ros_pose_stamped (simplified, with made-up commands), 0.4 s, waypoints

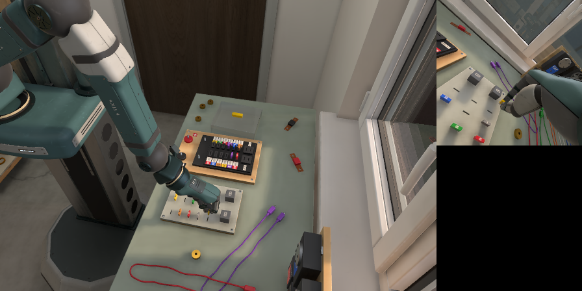R 102 528 776, 1 9 -100, 10 99 9, 0, tips 15 39 124, 16 54 125, 6 45 64. Base. Camera 549 656 1533, -66 -15 -73, -21 98 -1
pose: {position: {x: 0.1020, y: 0.5282, z: 0.7758}, orientation: {x: 0.049, y: 0.998, z: 0.045, w: 0.004}}
gripper: {position: 0.0000}
thumb: {thumb_x: 0.0153, thumb_y: 0.0386, thumb_z: 0.1237}
index: {index_x: 0.0164, index_y: 0.0538, index_z: 0.1249}
middle: {middle_x: 0.0064, middle_y: 0.0448, middle_z: 0.0638}
base: {forward: 0.0000, left: 0.0000, turn_left: 0.000}

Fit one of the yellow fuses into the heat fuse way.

pose: {position: {x: 0.1009, y: 0.5287, z: 0.7766}, orientation: {x: 0.049, y: 0.998, z: 0.045, w: 0.004}}
thumb: {thumb_x: 0.0163, thumb_y: 0.0464, thumb_z: 0.1215}
index: {index_x: 0.0180, index_y: 0.0450, index_z: 0.1216}
middle: {middle_x: 0.0064, middle_y: 0.0448, middle_z: 0.0636}
base: {forward: -0.0925, left: 0.0001, turn_left: -0.002}
